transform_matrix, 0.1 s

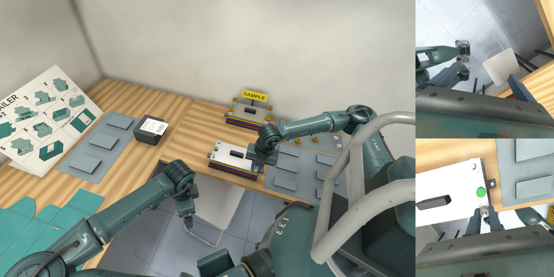R 389 -108 928, 0 0 -100, -65 -76 0, 18. L 320 221 998, 0 0 -100, 100 -10 0, 110. Base. Camera 67 263 1654, 58 -26 -77, -39 -92 2
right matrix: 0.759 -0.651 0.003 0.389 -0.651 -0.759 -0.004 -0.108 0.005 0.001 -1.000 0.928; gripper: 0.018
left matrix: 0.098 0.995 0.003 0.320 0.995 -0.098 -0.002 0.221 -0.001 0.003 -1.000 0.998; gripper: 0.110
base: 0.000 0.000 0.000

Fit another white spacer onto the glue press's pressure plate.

right matrix: 0.759 -0.651 0.003 0.389 -0.651 -0.759 -0.004 -0.108 0.004 0.001 -1.000 0.928; gripper: 0.029
